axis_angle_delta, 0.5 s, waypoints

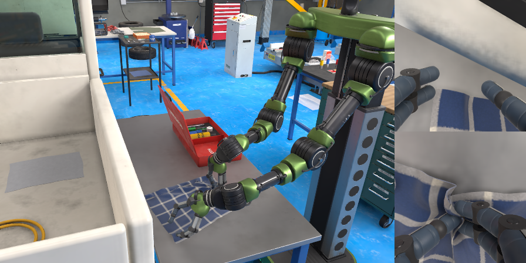R 598 20 840, 0 0 -100, -41 91 0, 0, tips 0 -8 144, 12 3 146, -12 3 146. L 853 248 883, 74 -1 -68, 24 -93 27, 47, tips 0 32 145, 12 -30 146, -12 -34 146. Base. Camera 1128 1123 1703, -33 -84 -44, -93 36 2

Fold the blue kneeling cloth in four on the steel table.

right position: -8.4 -1.5 0.0; rotation: -0.04 0.05 1.00 6.7; thumb: 0.0 2.5 -1.5; index: 0.0 -1.9 -1.0; middle: 0.0 -2.1 -1.1
left position: -6.4 -8.4 0.5; rotation: 0.06 0.99 -0.14 24.6; gripper: 4.5; thumb: 0.0 0.0 0.0; index: 0.0 0.0 0.0; middle: 0.0 0.3 0.0
base: 0.0 0.1 0.0
